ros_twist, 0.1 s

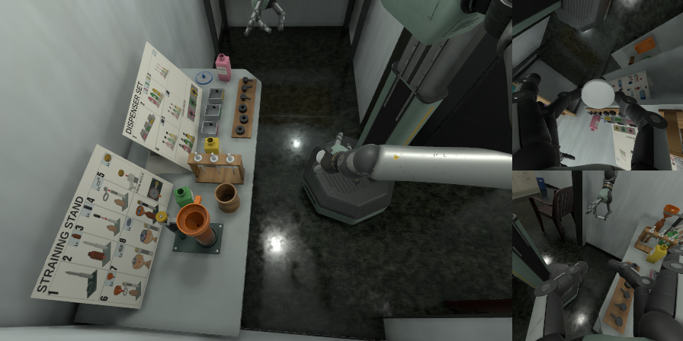R 386 -295 1132, 3 90 -43, 98 7 21, 29, tips 0 -25 145, 23 101 131, 0 23 147, -23 100 131. L 413 180 963, -11 -57 -81, 93 23 -28, 47, tips 0 34 145, 23 -87 140, 0 -31 147, -23 -91 139. Base. Camera 765 556 1794, -13 -45 -88, -92 38 -6

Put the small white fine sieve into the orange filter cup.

right_twist: {linear: {x: 0.025, y: 0.175, z: -0.009}, angular: {x: 0.16, y: -0.13, z: 0.16}}
right_gripper: {position: 0.030}
right_thumb: {thumb_x: 0.000, thumb_y: 0.000, thumb_z: 0.000}
right_index: {index_x: 0.000, index_y: 0.000, index_z: 0.000}
right_middle: {middle_x: 0.000, middle_y: 0.000, middle_z: 0.000}
right_ring: {ring_x: 0.000, ring_y: 0.000, ring_z: 0.000}
left_twist: {linear: {x: 0.003, y: -0.063, z: 0.061}, angular: {x: -0.68, y: 0.07, z: 0.18}}
left_gripper: {position: 0.032}
left_thumb: {thumb_x: 0.000, thumb_y: 0.000, thumb_z: 0.000}
left_index: {index_x: 0.000, index_y: 0.000, index_z: 0.000}
left_middle: {middle_x: 0.000, middle_y: 0.000, middle_z: 0.000}
left_ring: {ring_x: 0.000, ring_y: 0.000, ring_z: 0.000}
cmd_vel: {linear: {x: 0.000, y: 0.000}, angular: {z: 0.00}}
